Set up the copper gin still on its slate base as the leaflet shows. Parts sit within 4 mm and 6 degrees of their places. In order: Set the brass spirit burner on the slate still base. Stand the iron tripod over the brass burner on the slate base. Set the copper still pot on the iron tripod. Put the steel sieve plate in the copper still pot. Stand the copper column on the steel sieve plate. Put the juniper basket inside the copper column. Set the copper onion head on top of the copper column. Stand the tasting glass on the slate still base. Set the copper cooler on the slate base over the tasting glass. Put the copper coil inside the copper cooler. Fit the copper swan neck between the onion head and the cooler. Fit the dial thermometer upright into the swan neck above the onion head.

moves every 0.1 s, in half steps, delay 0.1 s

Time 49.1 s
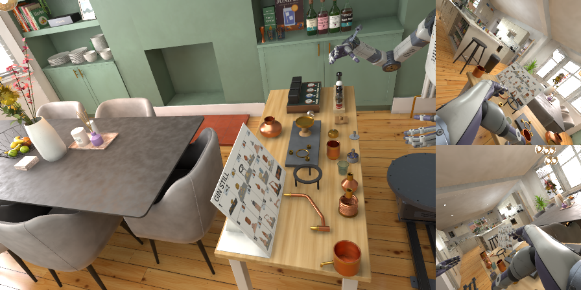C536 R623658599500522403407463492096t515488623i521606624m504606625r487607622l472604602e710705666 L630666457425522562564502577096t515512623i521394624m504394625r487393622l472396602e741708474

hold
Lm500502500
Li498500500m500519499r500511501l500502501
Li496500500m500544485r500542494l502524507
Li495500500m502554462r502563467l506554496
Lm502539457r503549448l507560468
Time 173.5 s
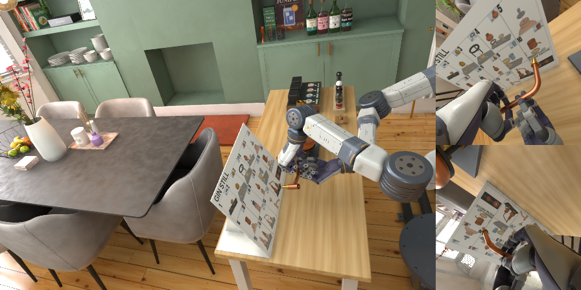C536 R533682451413454518452588494007t515534624i523555626m507557625r490540560l479539554e622676512 L532683441538592486592461496001t517466606i519444607m506455563r490458556l478458551e583642379

Lt500502500i500498500
Rt503520493r500501498l500501498 Lt500504500i499496499
Lt500510500i499489499m500501503r500501502l500501501
Li499489500m500501507r500503503l501502505
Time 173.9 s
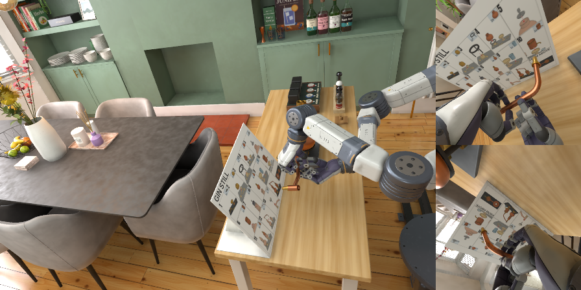C536 R533682451413454518452588493007t514534624i524554626m507557625r490541557l479541552e622676512 L532683441538592486592461496005t517468606i518441608m506455563r490458556l478458551e583642379

Ri497490496r499502499 Lt500504500i499493500m500502507r500501506l500501503
Li500499500m500500506r500500504l501501505
L496490501m500500505r500500503l501501504
L488472503r500500502
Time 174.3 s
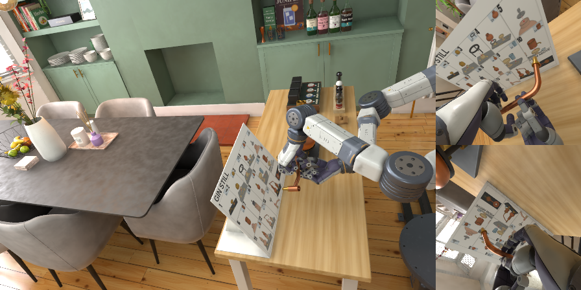C536 R533682451413454518452588494007t514534624i523555626m507557625r490543556l478541551e622676512 L532683441538592486592461496016t517475606i517431607m506457570r490460562l478460555e583642379

L485456503501504502500r500500502l500500502
L485452495503512505500r500500502l500500502e501470497
L494456483504520509500r500500502
L503470472505526511500r500500502
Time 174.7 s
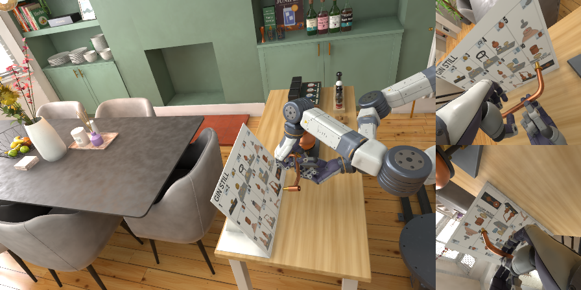C536 R533682451413454518452588494007t514534624i523555626m507557625r490543556l478541551e622676512 L529676441536592486592462492016t517475606i517432607m506457574r490460564l479461559e583638380

L510484465506532513500
L513492461506534513500
L513494465504534514500
L510496472505534516500
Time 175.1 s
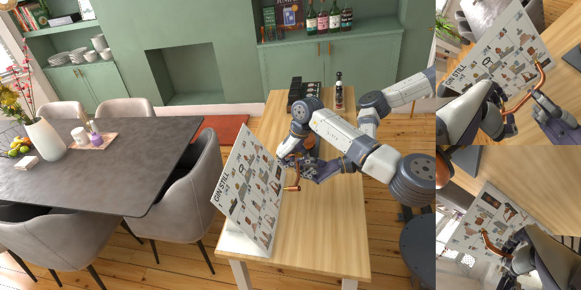C536 R533682451413454518452588494007t514534624i523555626m507557625r490543556l478541551e622676512 L530671434524595483591471471016t517475606i517432607m506457574r490460566l479461560e586638369

L509498477507534515500
L507500478506532513500
L509500477506532513500
Rt504521492i499490496 L511498476506534513500
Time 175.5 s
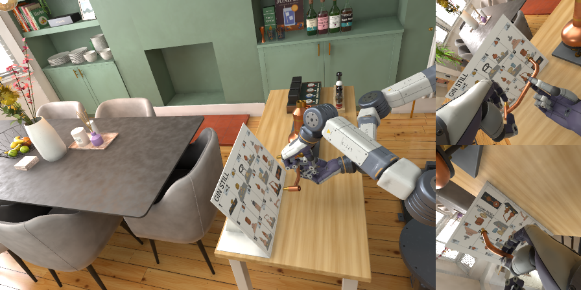C536 R533682451413454518452588494007t514534624i523555626m507557625r490543556l478541551e622676512 L531671429510598482584482449016t517475606i517432607m506457574r490460566l479461560e590641358

L510498475506534513500
L509500473507534515500
L510502475506532513500
L510500475506532513500
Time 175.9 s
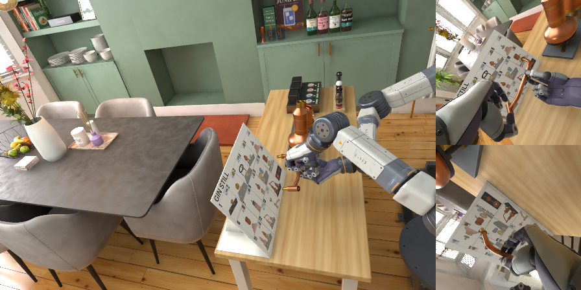C536 R533682451413454518452588494007t514534624i525554625m507557625r490543556l478541551e622676512 L533671424496599486570493429016t517475606i517432607m506457574r490460566l479461560e595644348

L508500476506534513500
L506502477507534515500
L506502477507532515500e531502463
L507502478506532513500
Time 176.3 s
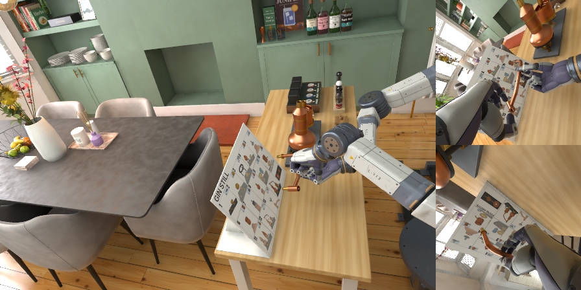C536 R533682451413454518452588494007t514534624i525554626m507557625r490543556l478541551e622676512 L534671419483598493551502414016t517475606i517432607m506457574r490460566l479461560e601646340

R499488506499500496500 L509504473506532513500
R494470516497500492500 L512508464505530511500
R488442529495498489500t505521492 L513508458505528511500
R484420541492498484500 L512508459505526511500
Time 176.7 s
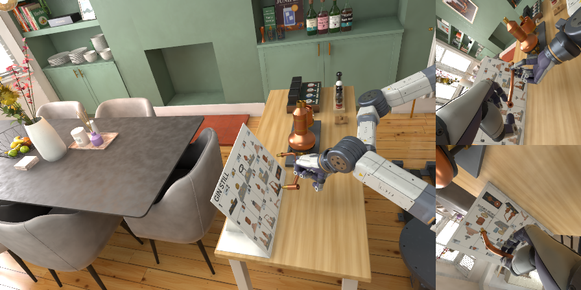C536 R533680452412457518455589493007t514534624i525554626m507557625r490543556l478541551e622674514 L535672414474596502531510405016t517475606i517432607m506457574r490460566l479461560e608647333

R481402551490498480500 L509510466504524509500
R480398554489498479500 L507510474503518508500
R480396554490496480500 L505506485501512504500
R479394556490496480500 L501502494501506502500
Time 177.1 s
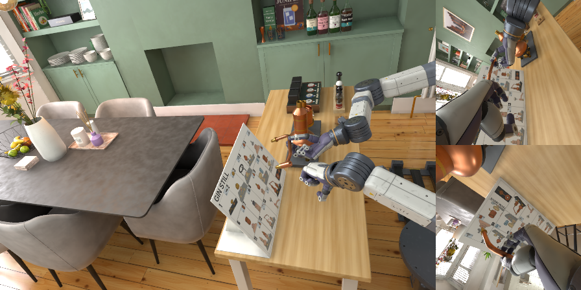C536 R529662462407470519467593486007t515534624i525555626m507557625r490543556l478541551e620664522 L537673407468594509514514402016t517475606i517432607m506457574r490460566l479461560e614648327

R480398561489498479500 L500500500
R485404569486498475500
R495420580487496473500
R503438586485496469500
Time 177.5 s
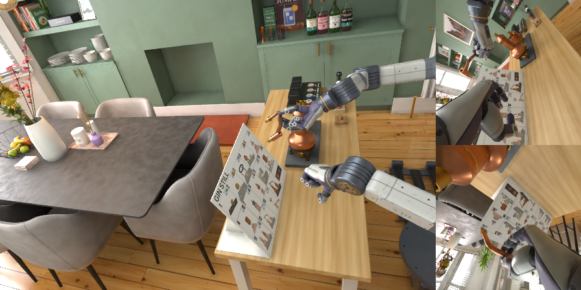C536 R525642475403487519482596478007t515534624i525555626m507557625r490543556l478541551e619650529 L537674406467594511511515402016t517475606i517432607m506457574r490460566l479461560e614648327

R512460592483496466500
R519476595483496466500
R524488599483496466500
R527492600483496466500
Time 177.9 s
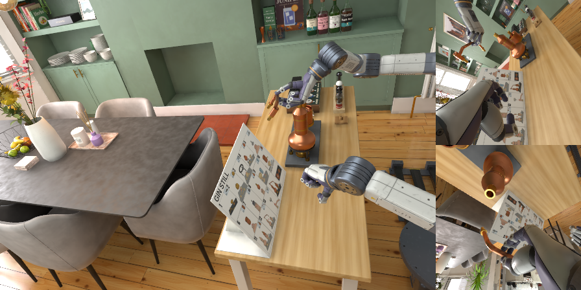C536 R528633493402511516505594467007t515534624i525555626m507557625r490543556l478541551e623642539 L537674406467594511511515402016t517475606i517432607m506457574r490460566l479461560e614648327

R527496597483496466500
R530500590483496466500
R535506580484496468500
R544510574488496474500
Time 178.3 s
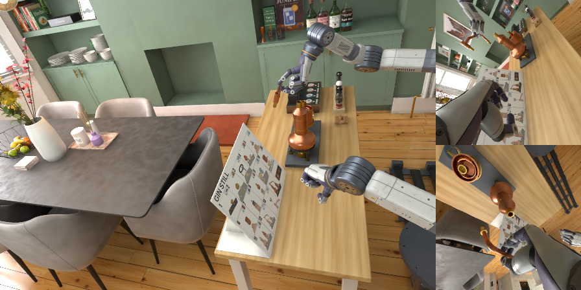C536 R534633513407536509529585456007t515534624i525555626m507557625r490543556l478541551e628639547 L537674406467594511511515402016t517475606i517432607m506457574r490460566l479461560e614648327

R551516572491498479500
R558522567492498484500
R562528562492498484500
R565530556493498485500
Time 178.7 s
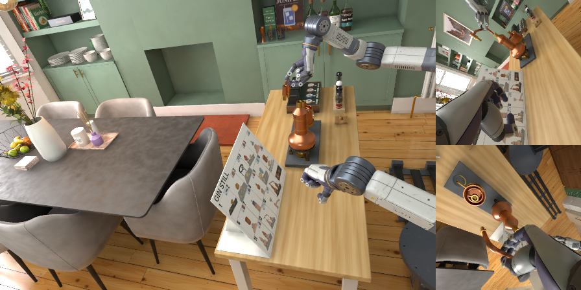C536 R544637527414551504543575450007t515534624i525555626m507557625r490543556l478541551e634641555 L537674406467594511511515402016t517475606i517432607m506457574r490460566l479461560e614648327

R559530547493498485500e544516545
R548522538495498489500e541500540
R531514525497500492500e530494528
hold
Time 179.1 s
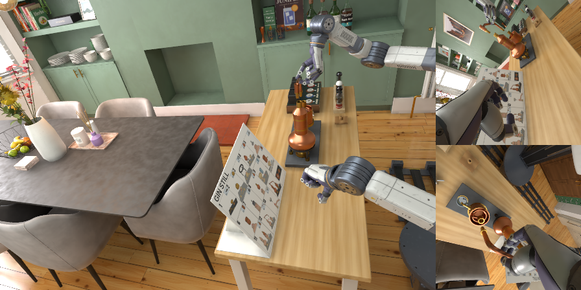C536 R557643537419559500550569448007t515534624i525555626m507557625r490543556l478541551e643644565 L537674406467594511511515402016t517475606i517432607m506457574r490460566l479461560e614648327

R503504501499500498500
hold
hold
R500510500497502502500
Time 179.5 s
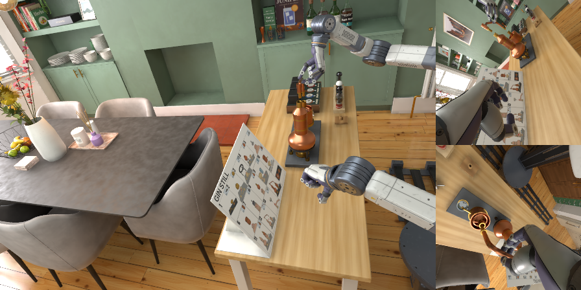C536 R558644538420560499551568447007t515534624i525555626m507557625r490543556l478541551e644644566 L537674406467594511511515402016t517475606i517432607m506457574r490460566l479461560e614648327

R499520498492502503500
R499526498492502503500
R499526498494502502500
R500522500
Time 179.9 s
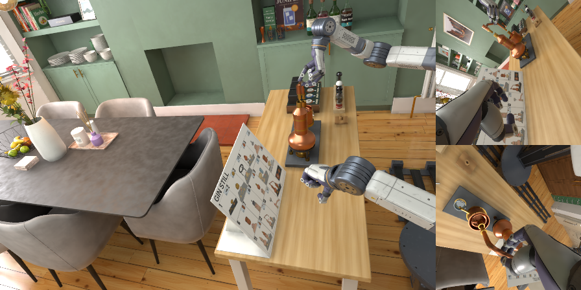C536 R558647538419559498550566444007t515534624i525555626m507557625r490543556l478541551e646647567 L537674406467594511511515402016t517475606i517432607m506457574r490460566l479461560e614648327

R500520500
R500518500
R500520500
R500520500
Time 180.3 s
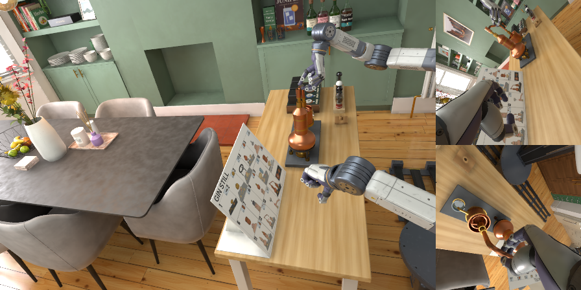C536 R558652538419559498549566443007t515534624i525555626m507557625r490543556l478541551e647650568 L537674406467594511511515402016t517475606i517432607m506457574r490460566l479461560e614648327

R500518500
hold
hold
hold
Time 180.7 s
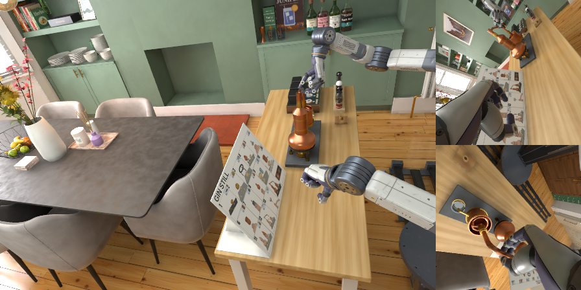C536 R558655538419559498549566443007t515534624i525555626m507557625r490543556l478541551e648652568 L537674406467594511511515402016t517475606i517432607m506457574r490460566l479461560e614648327

Rt503511497i498495498m499495498
Rt499500500i500499500m500499500
Rt500498500i500502500m500502500
Rt500496500i500504500m500504500
Rt500491500i501514500m500511500r500499502l500499501
Ri499513500r501497503l501497503
Rt500497500i499508500m500506500r500498506l501498505
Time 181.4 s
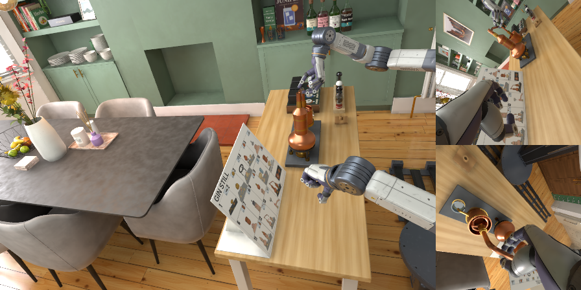C536 R558655538419559498549566443019t515528624i525561626m507563625r490543556l478541551e648652568 L537674406467594511511515402016t517475606i517432607m506457574r490460566l479461560e614648327

Rm499501500r500499504
Ri500499500
Rr500500502l500500502
hold
Rr500500502l500500502
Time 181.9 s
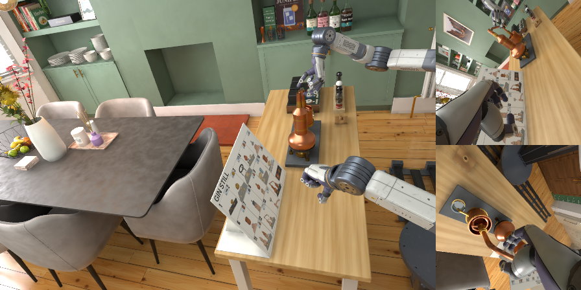C536 R558655538419559498549566443028t515525624i524568626m506568625r490540562l479539557e648652568 L537674406467594511511515402016t517475606i517432607m506457574r490460566l479461560e614648327

R507494500r500500502
R519486500r500500502l501500502
R534476502r500500502
R544470502
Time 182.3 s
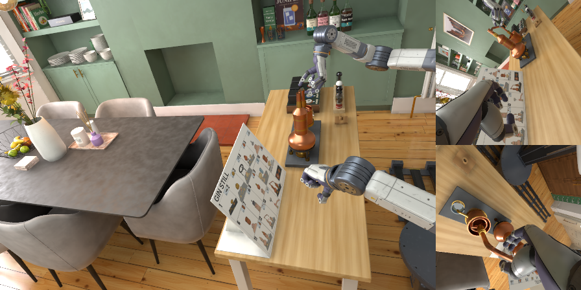C536 R561653538419559498549566443028t515525624i524568626m506568625r490540565l479539559e649652569 L537674406467594511511515402016t517475606i517432607m506457574r490460566l479461560e614648327

R544470502
R534474502
R522484500
R510494501
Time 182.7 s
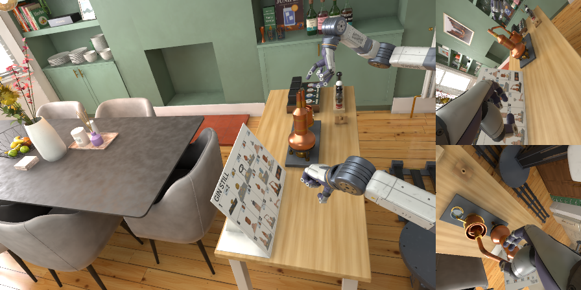C536 R569648539419559498549566443028t515525624i524568626m506568625r490540566l479539560e653651572 L537674406467594511511515402016t517475606i517432607m506457574r490460566l479461560e614648327

hold
R500500500
hold
Rt500499500i499502500
Rt500491502i498511502m499492494
Rt500478502i497524501m499481478
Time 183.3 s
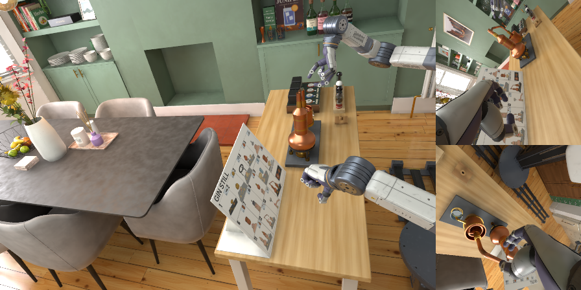C536 R570647538419559498549566443029t515524624i524570626m506568625r490540566l479539560e653650572 L537674406467594511511515402016t517475606i517432607m506457574r490460566l479461560e614648327

Rt500469499i494531498m500479463
Rt500473497i494525496m501488462
Ri494513497
Rm501497490
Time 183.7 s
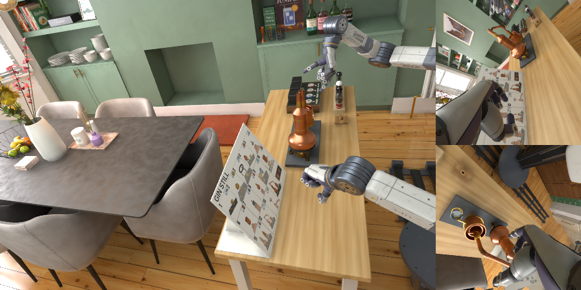C536 R570647538419559498549566443068t515492624i517604625m506545583r490540566l479539560e653650572 L537674406467594511511515402016t517475606i517432607m506457574r490460566l479461560e614648327

Ri499501500m500498494
hold
R499498503500504500500t500511501i500489501
R502494506496510501500i500483501
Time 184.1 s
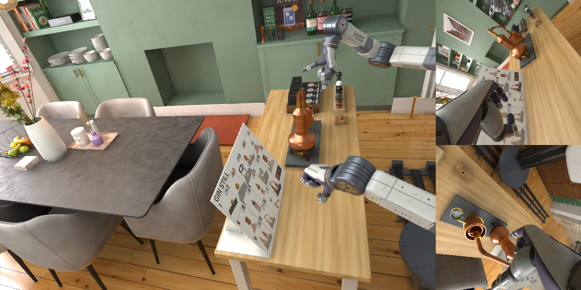C536 R570647538419559498549566443070t515489623i515605624m506543574r490540566l479539560e653650572 L537674406467594511511515402016t517475606i517432607m506457574r490460566l479461560e614648327

R502498511492518498500t500514501i500485501
R504512514486526497500t500512500i500487500
R503526519484532498500t500512500i500487500
R504536524484534498500t500512500i500488500
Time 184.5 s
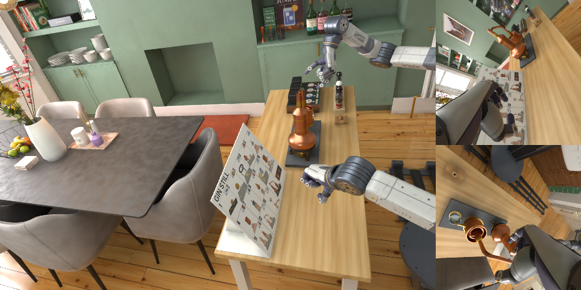C536 R570648541420560506541561432042t515506625i515584625m506543574r490540566l479539560e655651573 L537674406467594511511515402016t517475606i517432607m506457574r490460566l479461560e614648327

R506538527483534496500t500511500i500488500
R506538527483534496500t500510500i500488500
R506538527483534496500t500509500i500490500e537514517
R505538526483534496500t500510500i500495500e536516515
